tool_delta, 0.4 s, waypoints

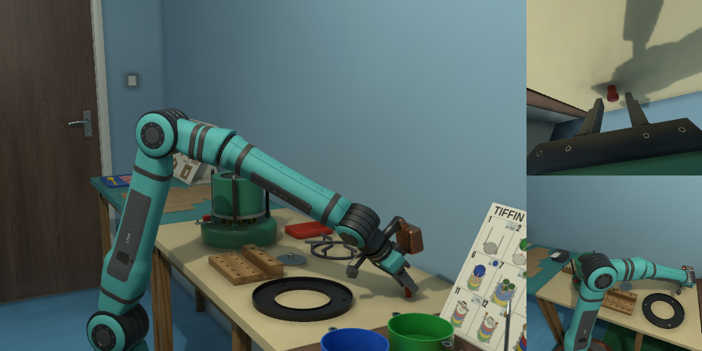R 350 581 1481, 60 76 24, -36 0 93, 38. Camera 614, 0 20 98, 100 2 0

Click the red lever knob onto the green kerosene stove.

R506500507
